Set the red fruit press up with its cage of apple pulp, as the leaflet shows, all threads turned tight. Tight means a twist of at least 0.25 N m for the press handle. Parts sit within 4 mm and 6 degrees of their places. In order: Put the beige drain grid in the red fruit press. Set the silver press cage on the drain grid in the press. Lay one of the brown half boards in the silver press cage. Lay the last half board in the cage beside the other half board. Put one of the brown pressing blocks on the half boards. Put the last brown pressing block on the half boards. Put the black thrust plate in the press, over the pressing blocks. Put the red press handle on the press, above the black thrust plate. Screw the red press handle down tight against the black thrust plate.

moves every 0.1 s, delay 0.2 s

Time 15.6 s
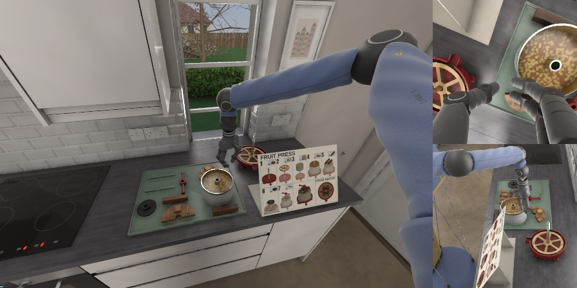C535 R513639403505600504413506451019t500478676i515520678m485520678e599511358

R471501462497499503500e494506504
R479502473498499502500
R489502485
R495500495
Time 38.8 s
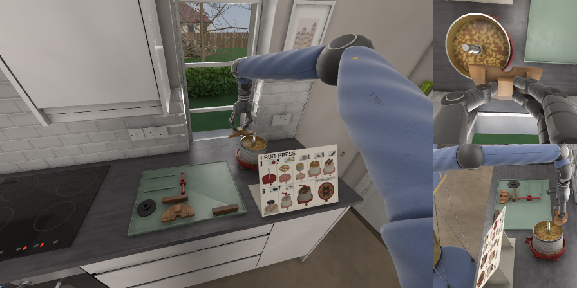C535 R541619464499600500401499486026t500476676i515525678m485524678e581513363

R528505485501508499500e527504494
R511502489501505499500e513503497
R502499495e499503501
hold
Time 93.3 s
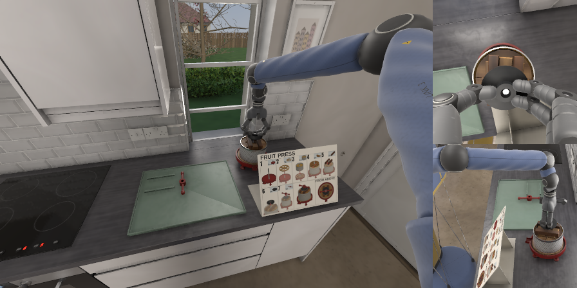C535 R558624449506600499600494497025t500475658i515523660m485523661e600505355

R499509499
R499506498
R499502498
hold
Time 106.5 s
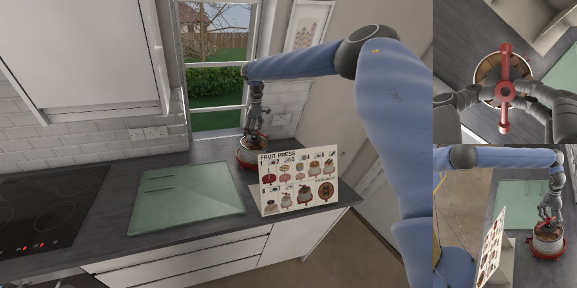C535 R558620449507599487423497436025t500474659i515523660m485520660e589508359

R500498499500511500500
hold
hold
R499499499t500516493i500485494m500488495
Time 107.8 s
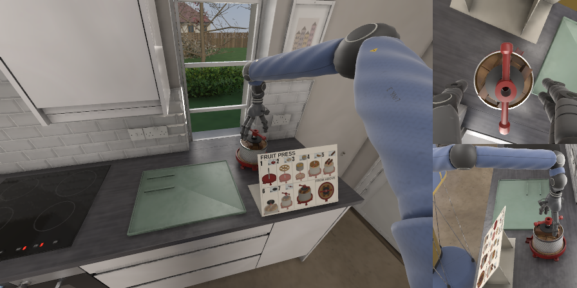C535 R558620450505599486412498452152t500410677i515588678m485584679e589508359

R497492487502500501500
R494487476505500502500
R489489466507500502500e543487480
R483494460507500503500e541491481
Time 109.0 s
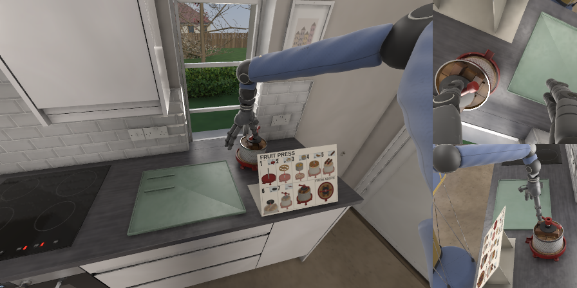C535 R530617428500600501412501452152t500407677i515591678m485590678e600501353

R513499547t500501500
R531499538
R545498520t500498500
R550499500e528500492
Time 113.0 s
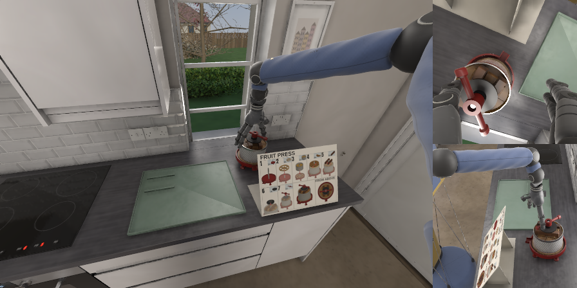C535 R545620429500600501412500452152t500406676i515591678m485590678e612501348

R455500522t500503501
R468500537
R485499542
R501499539t500501500
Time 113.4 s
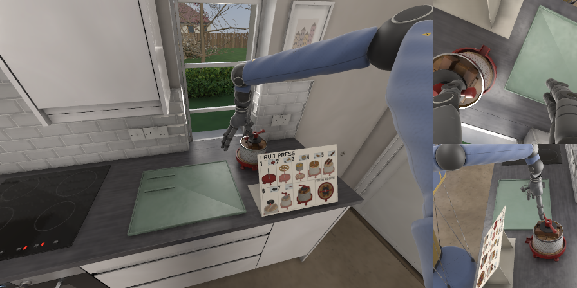C535 R527621432500600500412500452152t500408677i515591678m485590678e596503356

R512498530
R515499520t500499499e490505505
R512498512t500498499
R507498506
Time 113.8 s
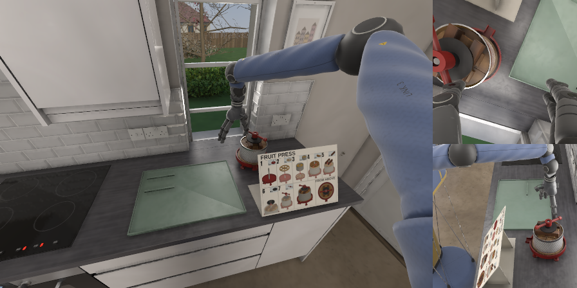C535 R528621446500600499412500452152t500410677i515591678m485590678e589506358

R503499502t500498499
R501499500t500498499
Rt500498500
hold
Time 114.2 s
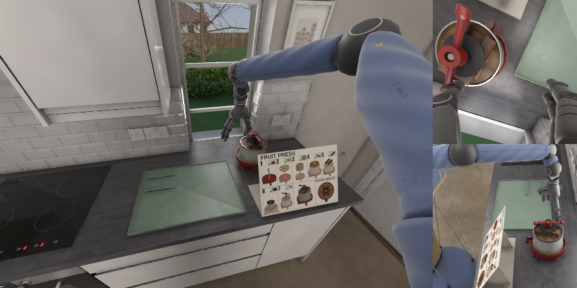C535 R531621450500600500412500452152t500409677i515591678m485590678e588506359

Rt500498500
hold
R499498498t500498499
hold
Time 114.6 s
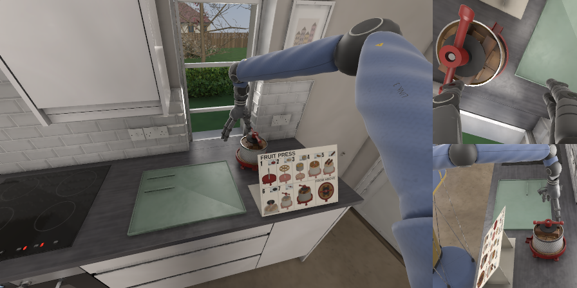C535 R531621450500600500412500452152t500408677i515591678m485590678e588506359

R500497498
Rt500499499
R499498499
hold
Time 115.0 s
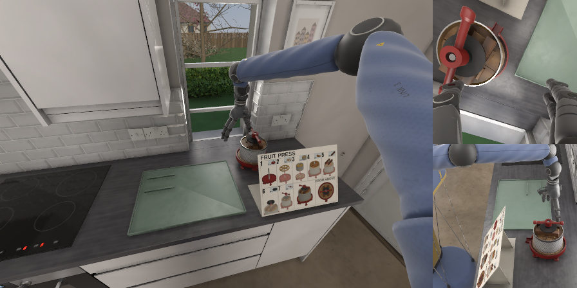C535 R532621450500600500412500452152t500408677i515591678m485590678e589506359

R500499499
R502499500t500501500
R504500501
R505500501
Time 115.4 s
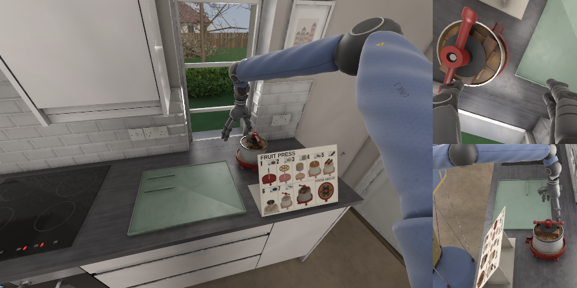C535 R532621450500600500412500452152t500408676i515591678m485590678e589506359

R505500501t500499500
R504499501
R504499500t500498500
R505498500
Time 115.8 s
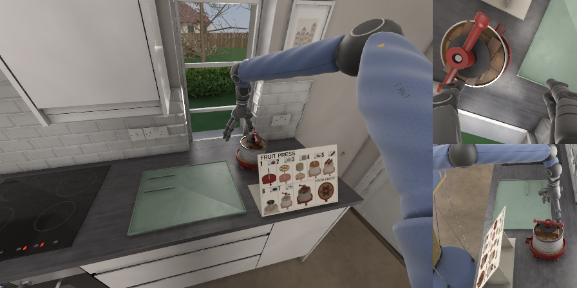C535 R535621451500600500412500452152t500409677i515591678m485590678e589506359

R505498499
R505498499
R505499499
R505499499
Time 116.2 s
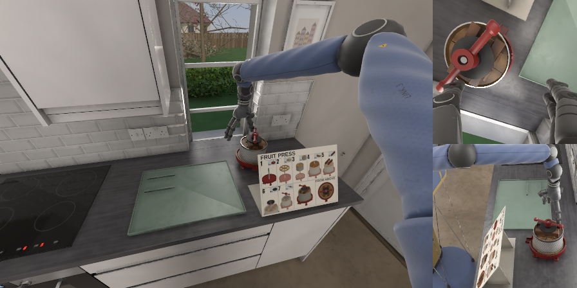C535 R537621452500600500412500452152t500409678i515591678m485590678e591506358

R506499499t500497498
R506498499
R506499498t500496498
R506499498t500494497
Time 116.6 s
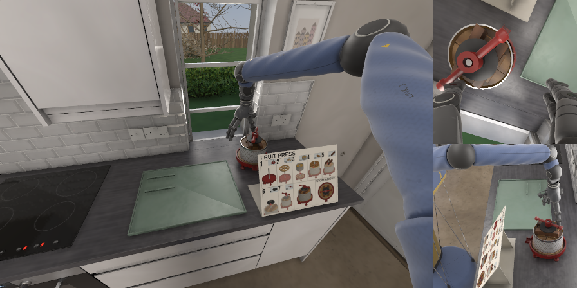C535 R539621452500600500412500452152t500410678i515591678m485590678e592506358

R507499497t500493497
R507499497
R507499497t500491496
R499499499500500500500
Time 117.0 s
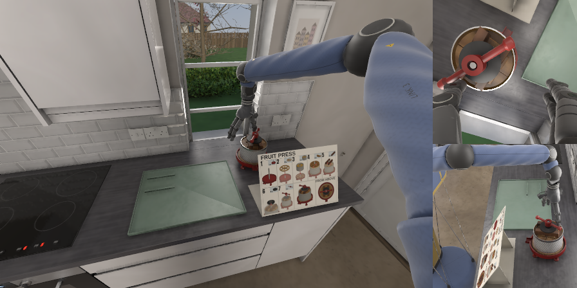C535 R541621451500600500413500451152t500412678i515591678m485590678e594506357

R497499500500501500500t500489495
hold
hold
hold
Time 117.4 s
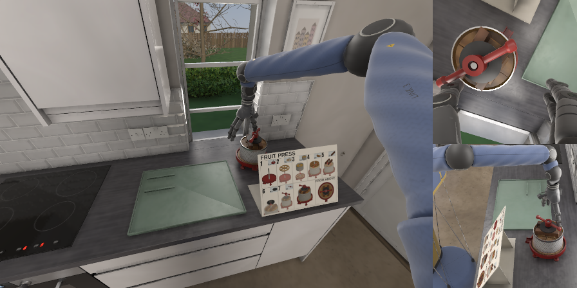C535 R541621451499600500413500451152t500407676i515591678m485590678e594506357

Rt500494498
R500498499
R496493500500502499500t500495498
R492486500
R492474497t500498498
R494466492t500503501
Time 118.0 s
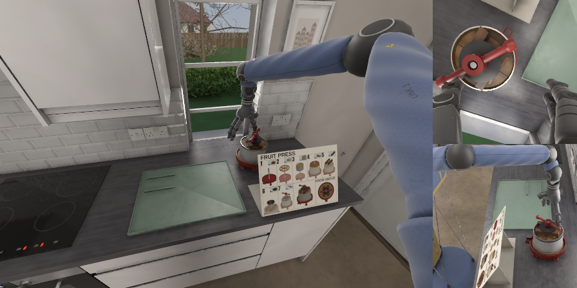C535 R540620452500600500412500452152t500404675i515591678m485590678e592505357

R494465480t500505502
R493470467
R493474461e518483486
R492478460t500502501e516484486
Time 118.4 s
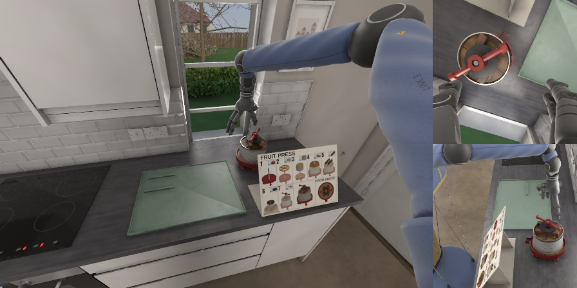C535 R538607446500600501412501452152t500406675i515591678m485590678e596497353

R492483467e512488489
R494487476
R496493487
hold
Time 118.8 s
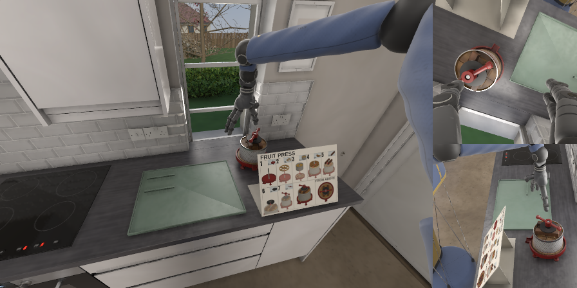C535 R535599432500600501412501452152t500408676i515591678m485590678e603491347

hold
hold
hold
hold
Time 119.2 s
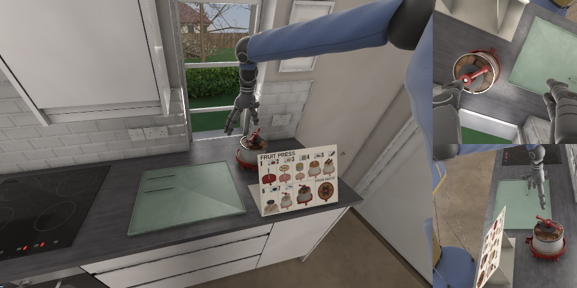C535 R534598430500600500412500452152t500408677i515591678m485590678e603490347

R498498498
R497498498
hold
hold
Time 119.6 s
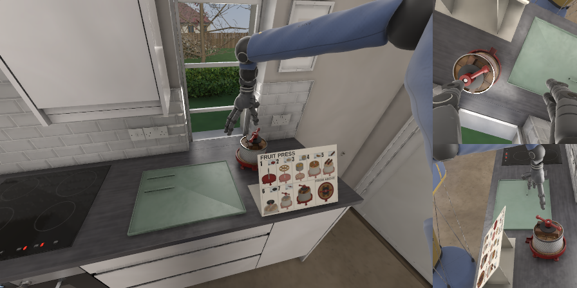C535 R534598430500600500412500452152t500408677i515591678m485590678e603490347

hold
hold
hold
hold
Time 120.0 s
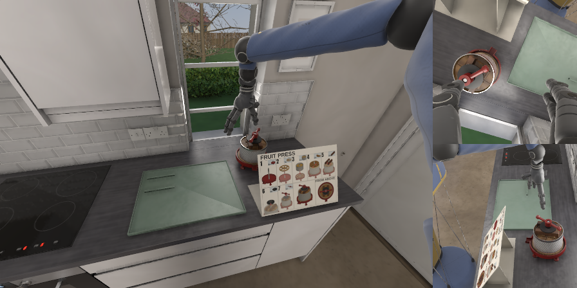C535 R534598430500600500412500452152t500408677i515591678m485590678e603490347

hold
hold
hold
hold
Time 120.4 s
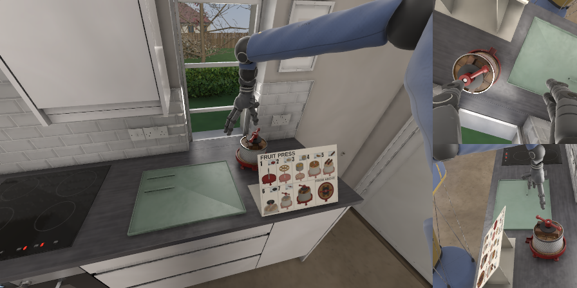C535 R534598430500600500412500452152t500408677i515591678m485590678e603490347

done
